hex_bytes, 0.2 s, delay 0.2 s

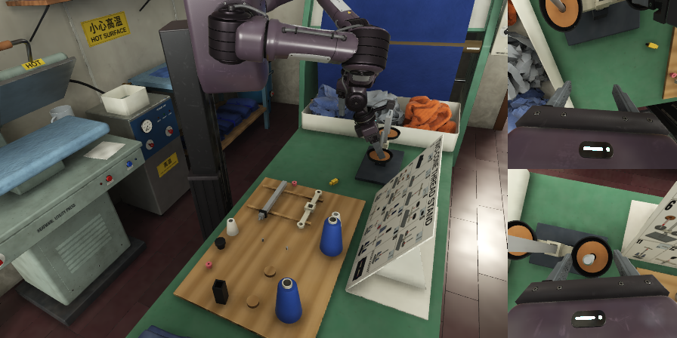R 382 621 964, 44 89 -9, -19 0 -98, 78. L 315 554 1161, 1 100 0, -72 0 -69, 78. Base. Camera 756, -5 57 82, 100 9 0

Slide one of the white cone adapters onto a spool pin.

5DC8CC7628027EB7FC85D98C8FE8BF800800800863800800800
